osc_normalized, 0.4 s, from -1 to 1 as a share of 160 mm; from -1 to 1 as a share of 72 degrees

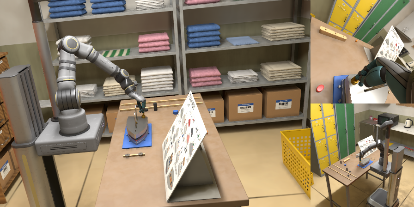R 387 161 99, 5 1 -100, 70 -72 3, 0, tips 12 43 101, 19 39 105, 4 31 100. Base. Camera 494 -1365 728, -2 93 -36, 100 -1 -9

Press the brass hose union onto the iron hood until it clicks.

[0.002, 0.001, 0.076, 0.000, 0.000, 0.000, 0.99, -0.010, -0.076, 0.045, 0.012, 0.049, 0.019, 0.008, 0.052, 0.028, 0.000, 0.000, 0.000]
